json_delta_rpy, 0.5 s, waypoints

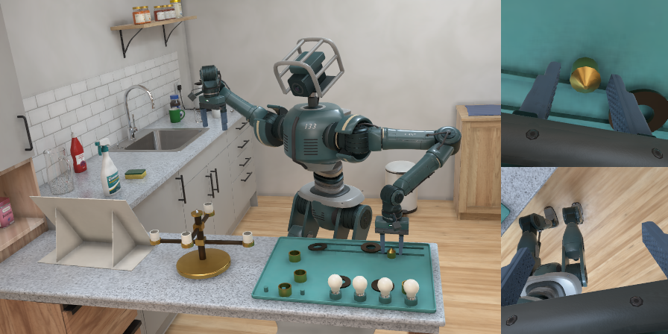R 330 -262 437, 0 0 -100, 0 -100 0, 110. L 165 439 31, 0 -1 -100, 47 -88 1, 48. Base. Camera 1594 1310 920, -64 -70 -32, -72 69 -9

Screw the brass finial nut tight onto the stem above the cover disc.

{"right": {"position": {"x": -0.2, "y": 0.5, "z": 0.1}}, "left": {"position": {"x": 0.7, "y": -0.1, "z": -10.6}, "rotation": {"roll": -0.4, "pitch": -0.7, "yaw": -0.7}}, "base": {"forward": 0.5, "left": -0.3, "turn_left": 0.0}}
